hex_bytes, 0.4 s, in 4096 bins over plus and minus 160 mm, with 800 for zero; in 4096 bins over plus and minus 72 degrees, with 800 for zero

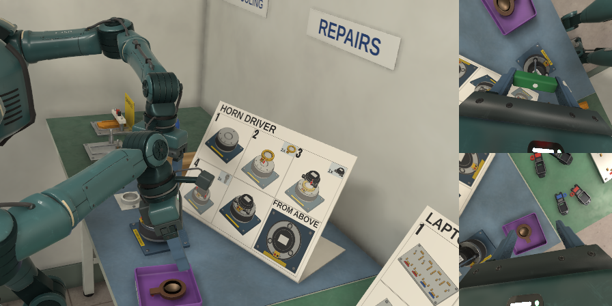R -38 560 768, 34 94 -1, 10 -4 -99, 80. L -110 531 979, 0 100 0, -91 0 42, 75. Base. Camera 707, 4 42 91, 100 -9 0

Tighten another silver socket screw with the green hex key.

8008008008008008004588008008358007FD915676800800800
